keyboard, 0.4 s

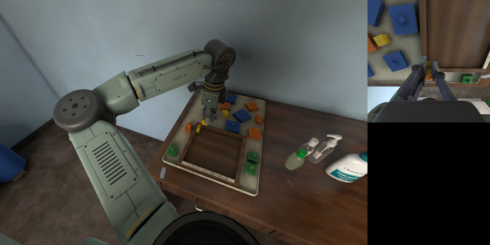R 95 433 429, 0 100 0, -38 0 -93, 11. Base. Camera 517, 0 73 69, 100 0 0

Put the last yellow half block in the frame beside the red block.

> f20 w1 x3
